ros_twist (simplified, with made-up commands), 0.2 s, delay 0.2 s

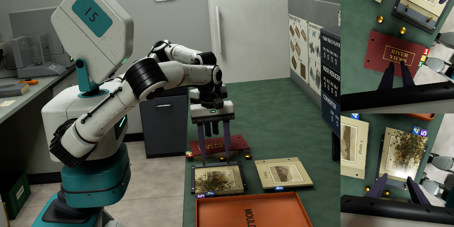R 440 -48 69, 0 3 -100, -100 -9 0, 63. L 434 164 68, 0 -4 -100, -84 -55 2, 21. Camera 443 -1336 608, -10 95 -29, 99 7 -11

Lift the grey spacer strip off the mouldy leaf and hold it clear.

right_twist: {linear: {x: -0.032, y: -0.216, z: 0.001}, angular: {x: -0.05, y: 0.02, z: -0.11}}
right_gripper: {position: 0.043}
left_twist: {linear: {x: 0.003, y: -0.223, z: 0.001}, angular: {x: 0.06, y: 0.01, z: 1.27}}
left_gripper: {position: 0.027}
